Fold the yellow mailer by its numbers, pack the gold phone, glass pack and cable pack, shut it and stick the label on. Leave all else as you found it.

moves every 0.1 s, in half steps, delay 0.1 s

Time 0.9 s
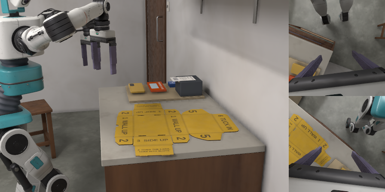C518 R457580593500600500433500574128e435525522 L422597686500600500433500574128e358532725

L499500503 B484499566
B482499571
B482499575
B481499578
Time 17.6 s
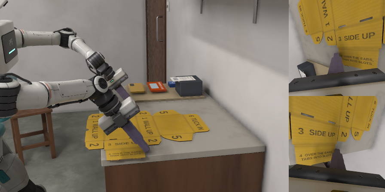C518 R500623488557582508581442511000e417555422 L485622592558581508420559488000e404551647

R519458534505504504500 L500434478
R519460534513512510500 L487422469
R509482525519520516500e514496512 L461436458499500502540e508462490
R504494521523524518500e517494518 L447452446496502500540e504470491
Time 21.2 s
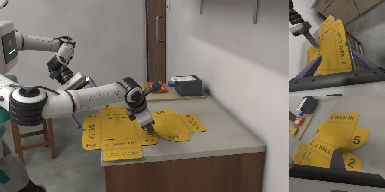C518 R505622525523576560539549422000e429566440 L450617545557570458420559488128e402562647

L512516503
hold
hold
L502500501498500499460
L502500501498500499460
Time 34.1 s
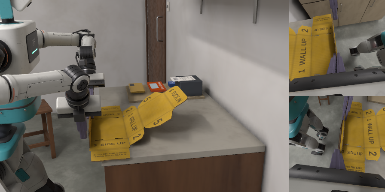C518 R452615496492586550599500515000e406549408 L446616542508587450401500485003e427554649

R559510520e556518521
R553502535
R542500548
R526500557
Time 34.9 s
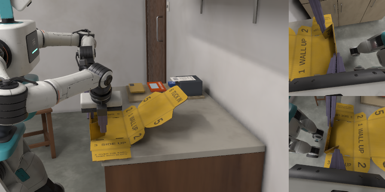C518 R461616516493587549599500515000e427557419 L447616542508587450401500485003e427553649

R467500530
R481494512
R499464491500500504500
R519436473499500508500
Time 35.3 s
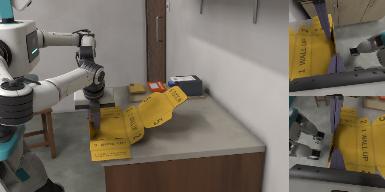C518 R457613520492587550599501514000e428556419 L447616542508587450401500485003e427553649

R542444456499500508500
R560466448499498508500
R572484444499498508500
R574494445499500508500
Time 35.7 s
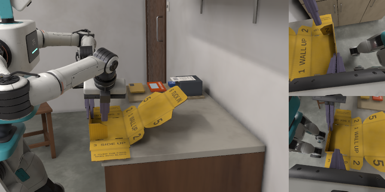C518 R471604507486586549599508515000e429554420 L446616542508587450401500485003e427553649

R575496443497502507500e520492514
R575498443497500507500
R574516451497500507500
R575536460497500507500
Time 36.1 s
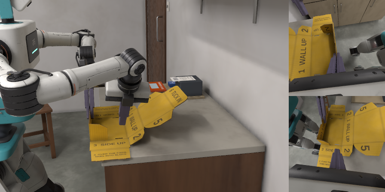C518 R487605496480585548598514515000e435554424 L446616542508587450401500485003e427554649

R575550466498500506500
R573556476498500506500
R566560499
R556560527497502501500
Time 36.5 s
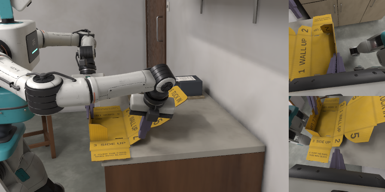C518 R501615493476585548597519515000e445558436 L446616542508587450401500485003e427554649

R530546556
R499528572
R463508546
R439496509
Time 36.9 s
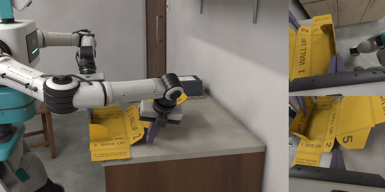C518 R500621504477585547597518514000e448561442 L446616542507587450401500486003e427553649

R430486489
R426484492
R435480497
R445478503
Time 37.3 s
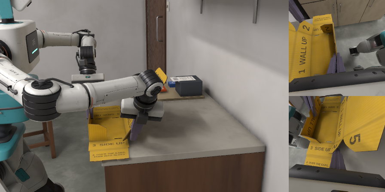C518 R485617503478585547597518514000e439559429 L446616542507587450401500486003e427554649

R457474518
R467472537
R482476553
R496484561e528494528
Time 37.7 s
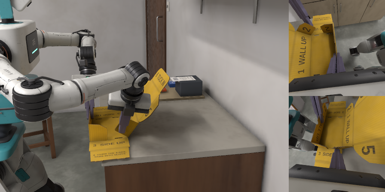C518 R479612511477585547597518514000e438558428 L447616542508587450401500485003e427554649

R510496564
R518510560
R518524549
R515532535
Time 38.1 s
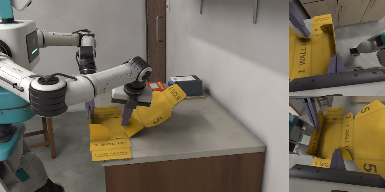C518 R482614522477585547597519514000e445559437 L447616542508587451401500485003e427553649

R507532520
R502528507
R500518500
R498504499
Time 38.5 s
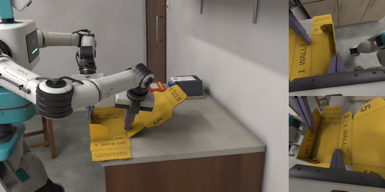C518 R483619525477585547597519514000e446562439 L447616542508587451401500485003e427553649

R490476498
R478452496500500500530
R459442489
R442444485
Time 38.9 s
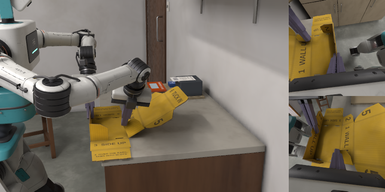C518 R478611524477585547597518514000e444559435 L447616542508587451401500485003e427553649

R431450485501500498500
R425458489501498496500
R421474500502498488500
R419492512503500480500
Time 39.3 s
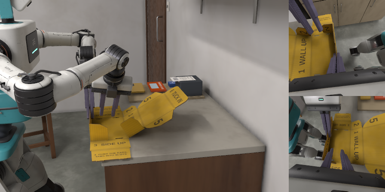C518 R462602522482586548598513514030e436555425 L447616542508587451401500485003e427553649

R428516516503500480500
R444538513502498484500
R467562507503498493500e480512486
R489574502e488516493
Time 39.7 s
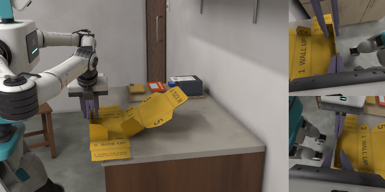C518 R449612524493587550599500515030e430556420 L447616542508587451401500485003e427554649

R498550499500500500500
hold
R500502500
R500500500500500500470
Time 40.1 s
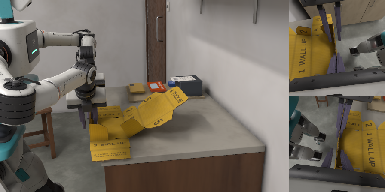C518 R449616524493587549599500515030e429558420 L447616542508587451401500485003e427553649

hold
hold
hold
hold
hold
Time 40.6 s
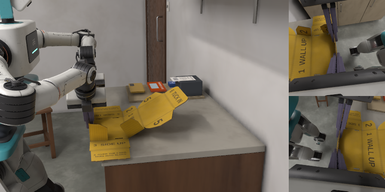C518 R449616524493587549599500515003e429558420 L447616542508587451401500485003e427553649

L500502500500500500515
hold
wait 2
L501496503
L499474515
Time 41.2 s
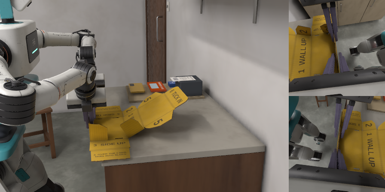C518 R449616524493587549599500515003e429558420 L446616542507587451401500485018e426554649

L496450528
L494438534
L492442538499500502482
L480466548
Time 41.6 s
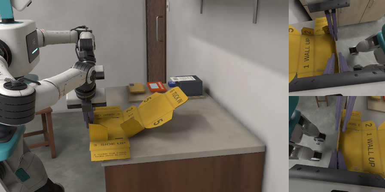C518 R449616524493587549599500515003e429558420 L445604549507586450401500485018e421548656

L465492559
L458502566
L460502562
L476502536
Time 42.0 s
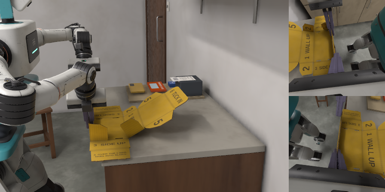C518 R449616524493587549599500515003e429558420 L438603561507586450401500485000e407548667

L491502512
L500502500
hold
L501504503
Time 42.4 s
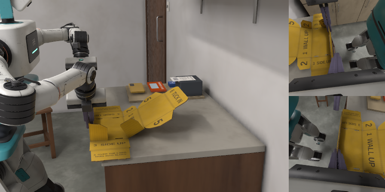C518 R449616524493587549599500515003e429558420 L436603564507586450401499485000e405548668

L499524515
L498544527e471512515
L507550533e472510513
L524542533e480514507
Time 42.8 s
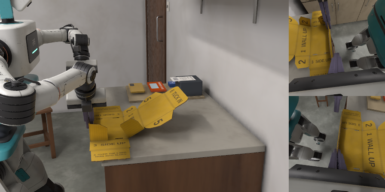C518 R449616524493587549599500515003e429558420 L436610568507587450401499485000e400550671

L542530524e498512499
L555518514
L561510497
L560504482
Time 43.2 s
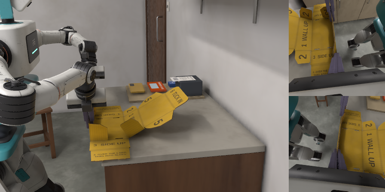C518 R449616524494587550599499514003e429558420 L446616572507586450401499485000e403552669

L552500464501500498500
L542498452
L524498443
L508500439
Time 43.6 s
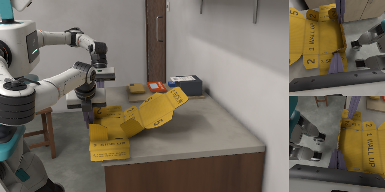C518 R449616524493587549599499514003e429558420 L456616564507587450401499486000e415553661

L491500439
L479500443e533494468
L476500461e520494480
L485492484
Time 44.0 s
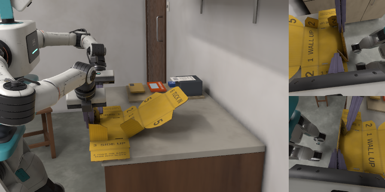C518 R449616524493587549599500514003e429558420 L453616551507587451401500485000e422553654

L496464509499500504500
L510436531499500508500
L527442553498500510500
L543466567498500510500
